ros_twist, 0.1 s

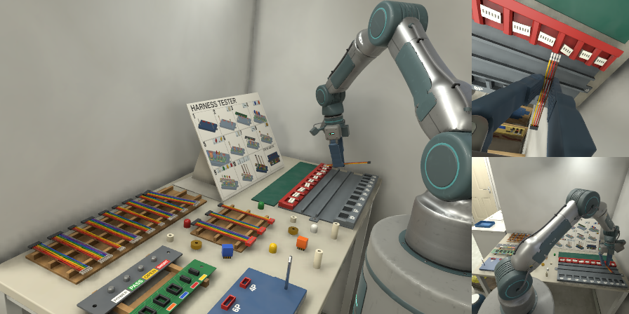R 326 -533 63, -28 -4 -96, 1 -100 4, 13. Base. Camera 165 756 466, 38 -87 -31, -90 -42 8

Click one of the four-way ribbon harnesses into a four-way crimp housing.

twist: {linear: {x: -0.010, y: -0.021, z: -0.085}, angular: {x: 0.00, y: -0.02, z: -0.10}}
gripper: {position: 0.008}
cmd_vel: {linear: {x: 0.000, y: 0.000}, angular: {z: 0.00}}
